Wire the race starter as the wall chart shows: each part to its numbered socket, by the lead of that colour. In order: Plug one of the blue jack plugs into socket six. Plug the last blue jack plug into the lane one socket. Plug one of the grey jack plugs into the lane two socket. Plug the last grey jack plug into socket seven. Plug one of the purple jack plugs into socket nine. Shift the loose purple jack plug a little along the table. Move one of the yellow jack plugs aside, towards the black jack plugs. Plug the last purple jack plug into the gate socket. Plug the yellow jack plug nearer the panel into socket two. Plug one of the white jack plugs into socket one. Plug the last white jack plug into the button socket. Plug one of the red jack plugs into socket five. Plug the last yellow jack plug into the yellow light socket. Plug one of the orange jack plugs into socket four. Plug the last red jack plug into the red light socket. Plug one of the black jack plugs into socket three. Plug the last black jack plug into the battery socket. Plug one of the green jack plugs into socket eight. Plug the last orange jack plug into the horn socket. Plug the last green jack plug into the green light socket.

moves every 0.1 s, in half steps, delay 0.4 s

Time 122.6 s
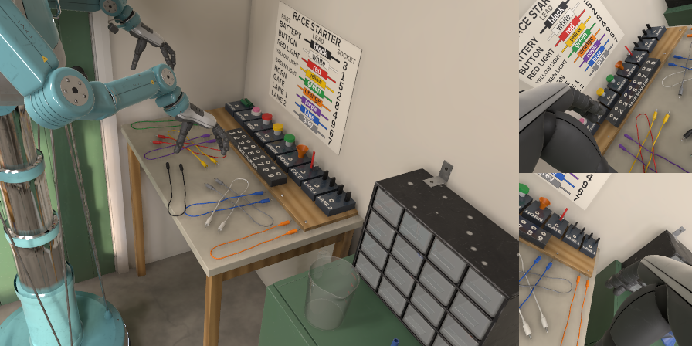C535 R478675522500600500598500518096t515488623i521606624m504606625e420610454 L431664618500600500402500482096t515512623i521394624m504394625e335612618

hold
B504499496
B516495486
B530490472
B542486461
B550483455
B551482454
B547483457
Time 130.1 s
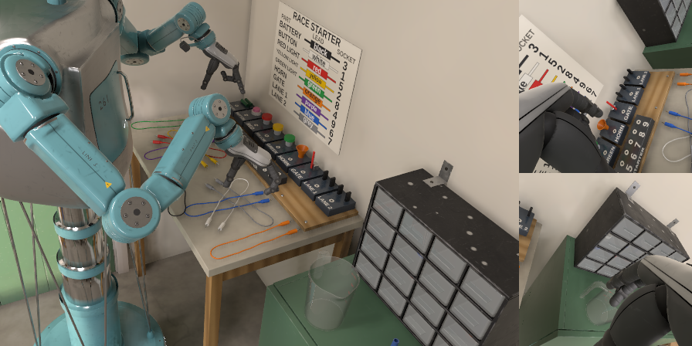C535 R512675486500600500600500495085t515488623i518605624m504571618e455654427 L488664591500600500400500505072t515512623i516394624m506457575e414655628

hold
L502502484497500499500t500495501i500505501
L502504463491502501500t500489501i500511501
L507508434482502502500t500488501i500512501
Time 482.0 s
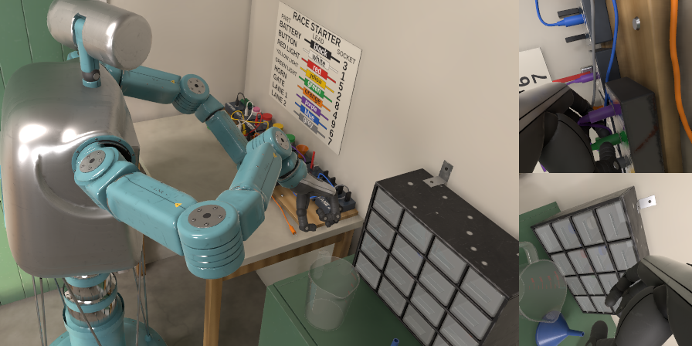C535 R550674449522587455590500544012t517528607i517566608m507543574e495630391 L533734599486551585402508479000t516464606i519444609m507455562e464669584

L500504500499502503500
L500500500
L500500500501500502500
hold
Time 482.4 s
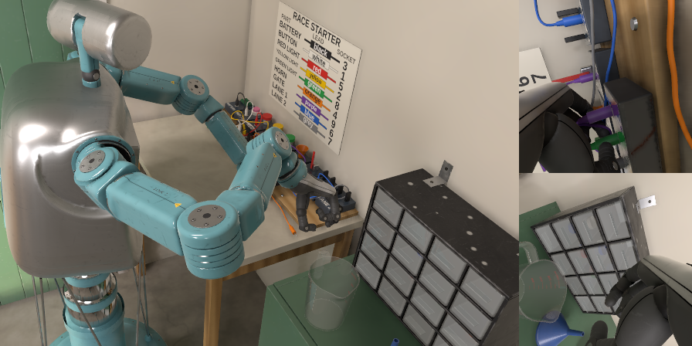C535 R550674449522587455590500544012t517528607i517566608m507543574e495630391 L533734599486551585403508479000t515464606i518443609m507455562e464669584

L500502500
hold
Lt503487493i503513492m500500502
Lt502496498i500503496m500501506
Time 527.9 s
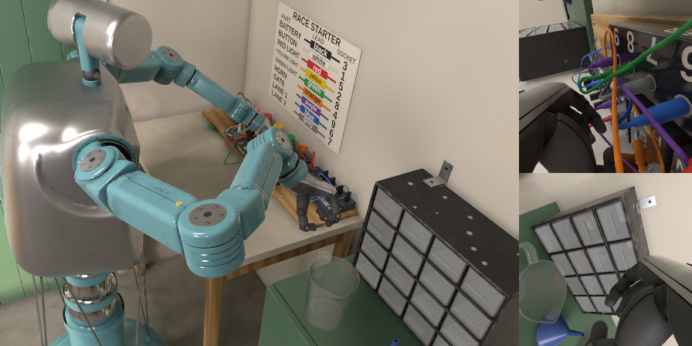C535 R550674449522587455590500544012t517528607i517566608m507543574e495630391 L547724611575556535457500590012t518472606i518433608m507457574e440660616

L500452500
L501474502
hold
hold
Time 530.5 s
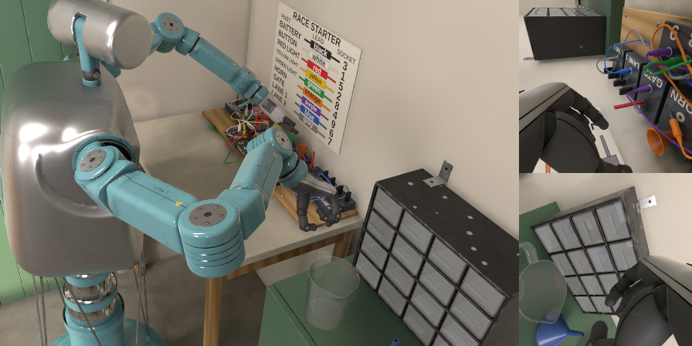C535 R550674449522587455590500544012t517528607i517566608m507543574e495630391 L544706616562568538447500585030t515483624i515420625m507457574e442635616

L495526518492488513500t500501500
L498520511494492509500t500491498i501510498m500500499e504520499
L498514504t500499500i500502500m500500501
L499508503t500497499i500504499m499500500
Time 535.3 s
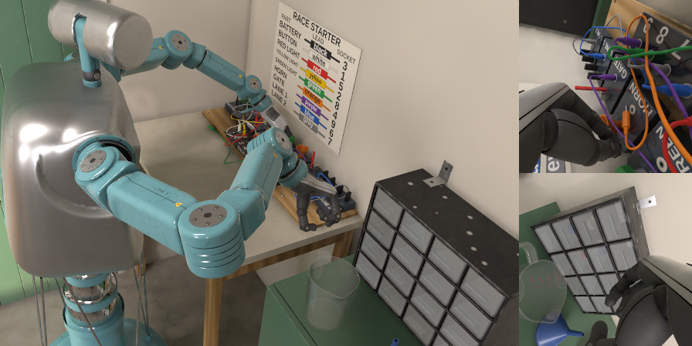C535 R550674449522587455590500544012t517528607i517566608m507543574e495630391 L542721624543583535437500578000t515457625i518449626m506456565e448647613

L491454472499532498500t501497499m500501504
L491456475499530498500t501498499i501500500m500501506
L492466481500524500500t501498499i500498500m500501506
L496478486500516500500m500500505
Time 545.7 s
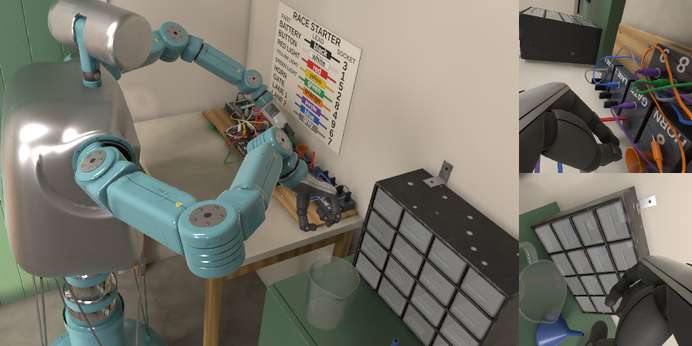C535 R550674449522587455590500544012t517528607i517566608m507543574e495630391 L544715612552580531448500586000t514461625i518450625m506457573e445643615

L510518505
hold
L500502500
hold
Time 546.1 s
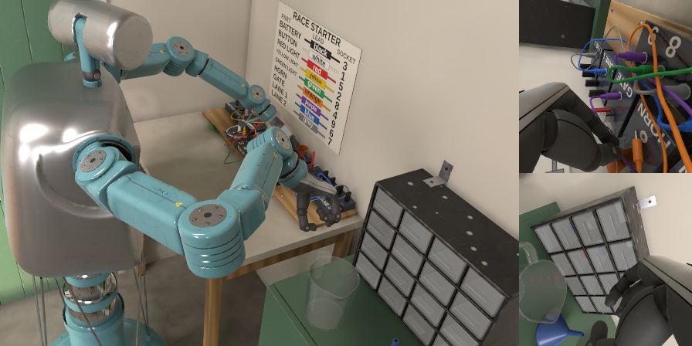C535 R550674449522587455590500544012t517528607i517566608m507543574e495630391 L549725613550579535442500582000t514461625i518450625m506457573e450652610

L500500500
hold
hold
hold
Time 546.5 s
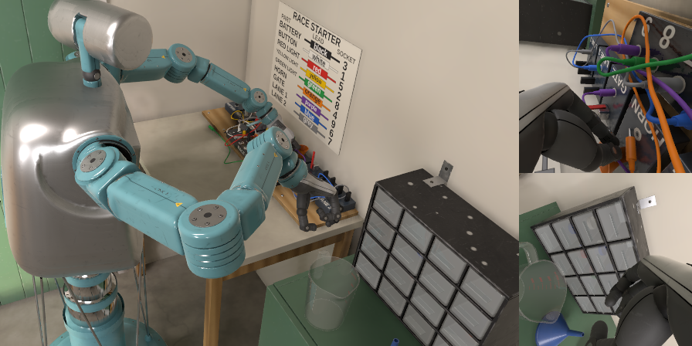C535 R550674449522587455590500544012t517528607i517566608m507543574e495630391 L550728614551579535442501582000t514461625i518450625m506457573e451655608

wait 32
L503502501
L504506502
L505508504
L505508504t500493498i500502499m500500499
L506508506t501487497i501507497m500500498
L505510504t502483495i502512495m500500497
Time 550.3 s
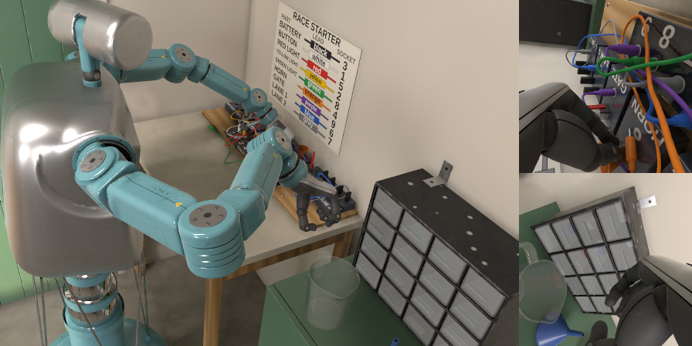C535 R550674449522587455590500544012t517528607i517566608m507543574e495630391 L550728614551579535442500582000t514461625i518450625m506457573e452656608

L505510504t502483495m500500497
L505508504499500503500t503483494i500511495m500500497
L501510504498498504500m500500497
L498514504497496507500t502485495m500500497
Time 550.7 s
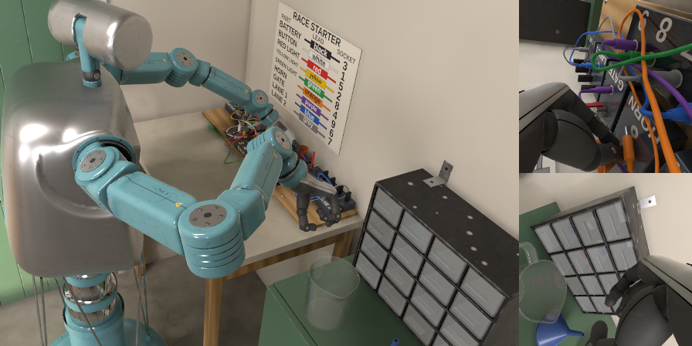C535 R550674449522587455590500544012t517528607i517566608m507543574e495630391 L551730615551579535442501582000t514460625i518451625m506457572e453658606

L493512504492492510500t503485495m500500497
L489510502490488514500t503485495i498514494m500500497
L503502501503502498500m500499498
Lm500499498
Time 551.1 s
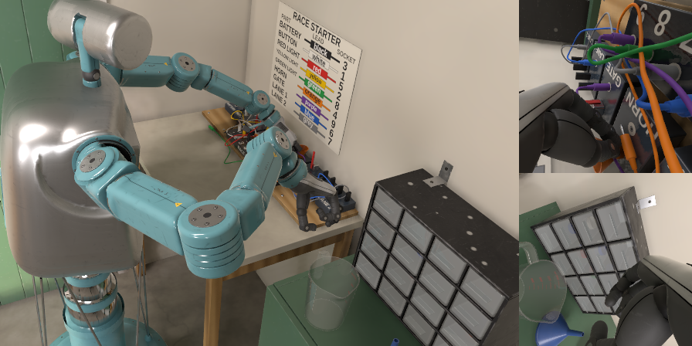C535 R550674449522587455590500544012t517528607i517566608m507543574e495630391 L552731616550579535442500581000t514457624i521451625m506457568e455661603

Li497513494m500499499
Lm500499499
hold
hold
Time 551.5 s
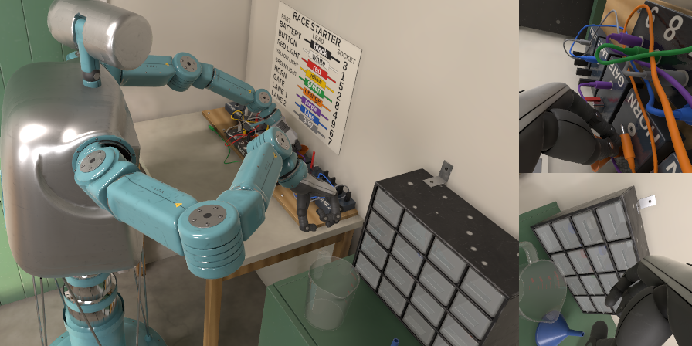C535 R550674449522587455590500544012t517528607i517566608m507543574e495630391 L552731616546582535439501579000t513456624i522451625m506456564e456660602

hold
hold
hold
hold
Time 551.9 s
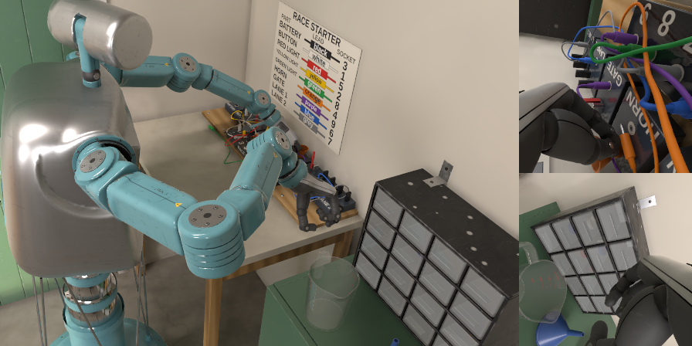C535 R550674449522587455590500544012t517528607i517566608m507543574e495630391 L552731616548581535440500580000t513456624i521451625m506455563e455660603

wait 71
L496498498
L490490495
L483476492498498501500
L477464491498496504500
L477456494494492506500
L479452497493488507500
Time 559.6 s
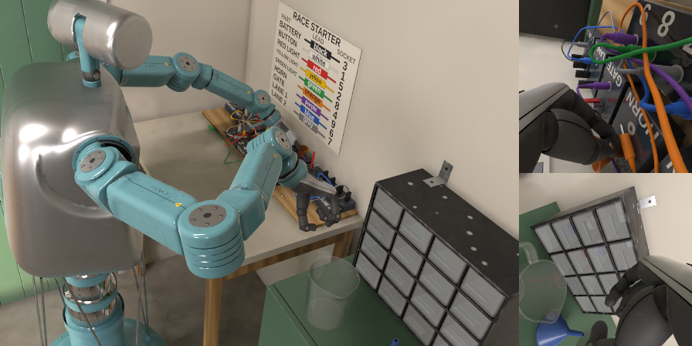C535 R550674449522587455590500544012t517528607i517566608m507543574e495630391 L552731616548581535440500580000t513456624i521451625m506455563e455660604

L482452498494486509500
L482454498494486509500
L486464497494490506500
L490478499496494505500t504495498i497505498m500500499
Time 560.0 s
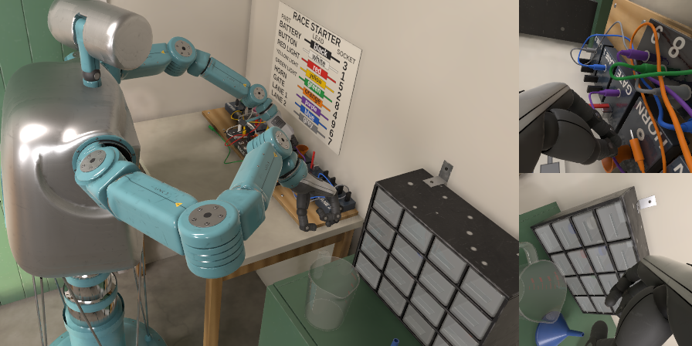C535 R550674449522587455590500544012t517528607i517566608m507543574e495630391 L547724614545582535438500578000t512455624i521451625m506455563e451649610

L496490501t503500499i497501499m500501502
Li498501499m500501505
Lt503497499i500503499m500501506
Lt503496499
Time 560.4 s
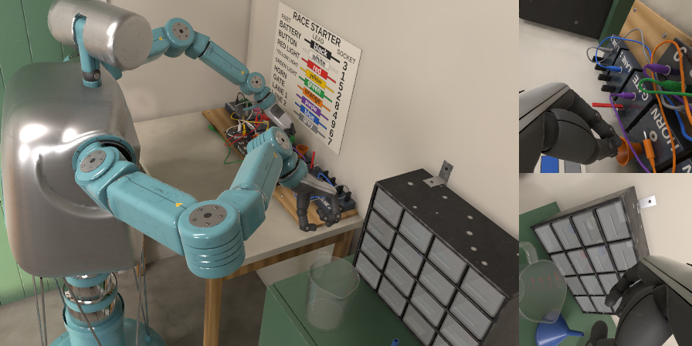C535 R550674449522587455590500544012t517528607i517566608m507543574e495630391 L543714613537586535431501572000t512455624i521451625m506455563e449636611

L498500501500498500500
L496500505 B500500498
L490500511500498500500 B500500494
L484500520500496500500 B500500490
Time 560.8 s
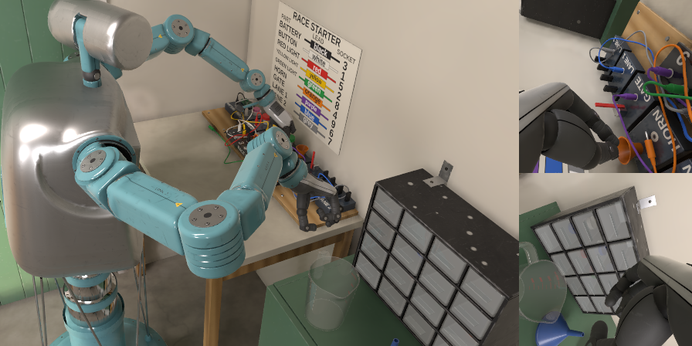C535 R550674449522587455590500544012t517528607i517566608m507543574e495630391 L543713614535587535430500571000t512458624i518448626m506456567e449634610

L477500527500494500500t503497499 B500500487
L472500530500494500500 B500500484
L468500535500492500500i501503499 B500500482
L465500537500492500500 B500500480
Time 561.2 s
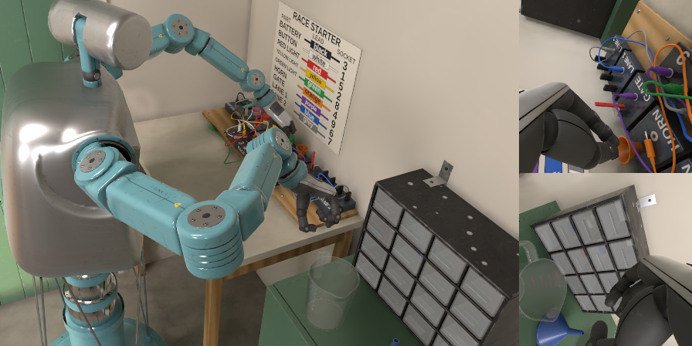C535 R550674448522587455590500543012t517528607i517566608m507543574e494630390 L543713614535587535429500571000t512458624i518449626m506456569e450633611

L465500537500492500500 B500500480
L466500539500492500500i500502499 B500500480
L467500538500492500500t502497498 B500500481
L470502534501492502500 B500500483
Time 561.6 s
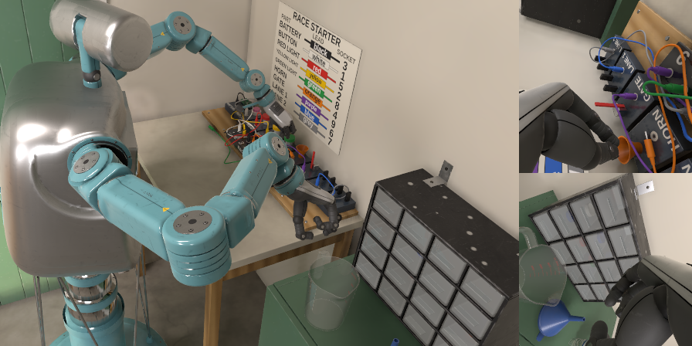C535 R547674441519587454592500539012t517528607i517566608m507543574e489630386 L543713614535587535429500571000t512458624i518449626m506456569e450632612

L475500528501494502500t502498499 B500500485
L483498521500496500500 B500500488
L487500513 B500500492
L493502507500498500500
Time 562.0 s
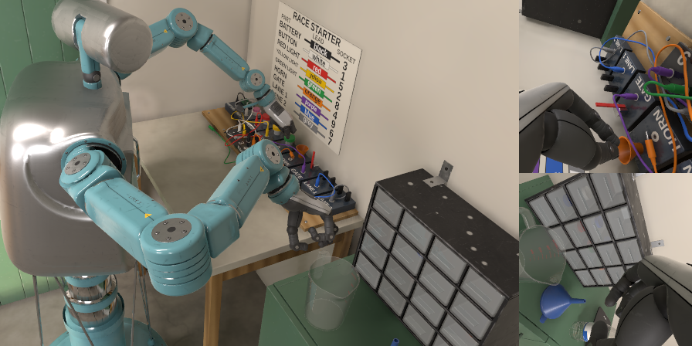C535 R544674433516587453594500533012t517528607i517566608m507543574e482630381 L543713614536587535430500571000t512458624i519449625m506456569e451630614

hold
hold
L500500500i500501500
hold
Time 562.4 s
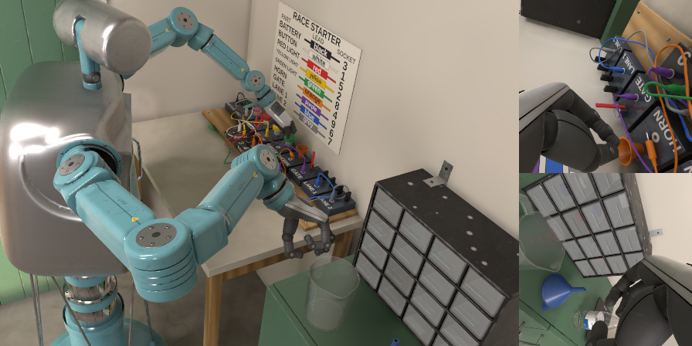C535 R541674427515587452596500530012t517528607i517566608m507543574e478630378 L543713613536587535430500571000t512458623i519449625m506456569e452630616

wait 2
Lt502500500i500499500
Lt501513503i500483503m500500501
Lt498530503i498467503m500500503
Lt501544501i498452497m500500505
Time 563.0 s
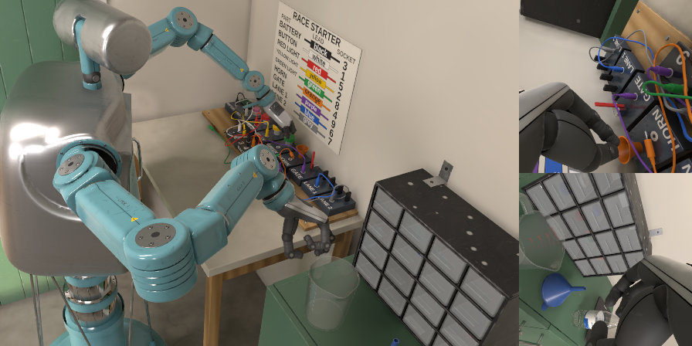C535 R541674427515587452596500530012t517528607i517566608m507543574e478630378 L543713614535587535429500571000t512458623i519449626m506456569e451630616

Lt502539498i498465496
Lt503525497i499480495m500500503
Lt501514497i499490497
hold
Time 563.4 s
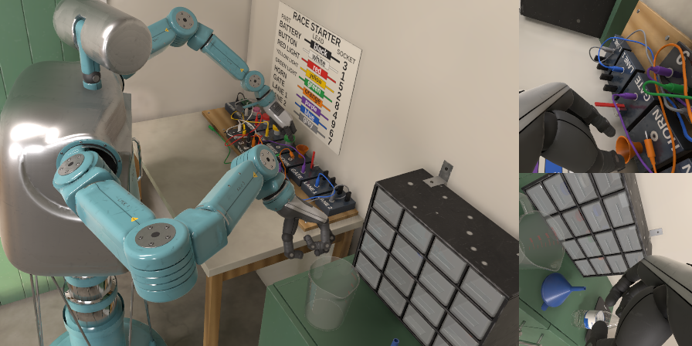C535 R541674427515587452596500530012t517528607i517566608m507543574e478630378 L543713614535587535429500571023t512478626i518423629m506456571e451630616

Lt500503499
Lt501498501i500501500
L500500500497498499500t500492502i499506502
L500502500491492501500t500487502i499511502
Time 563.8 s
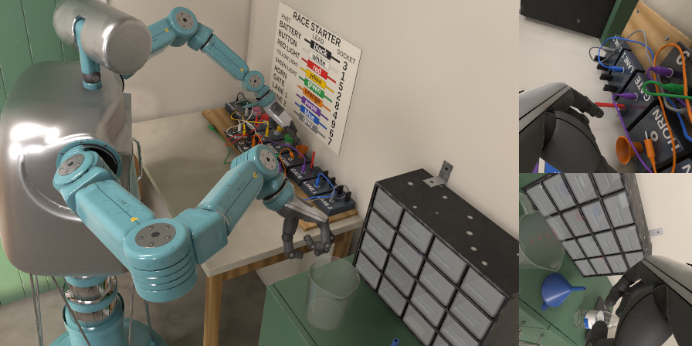C535 R541674427515587452596500530012t517528607i517566608m507543574e478630378 L543713614535587535429500571073t514513623i516394624m506456574e451630616

L499504503485486503500t500487501i499515500
L501504502481482503500t501490500i500512496
L501504502479480504500i500510490
L501504502479480504500i501511483
L499504503476480504500t500500497i501511487
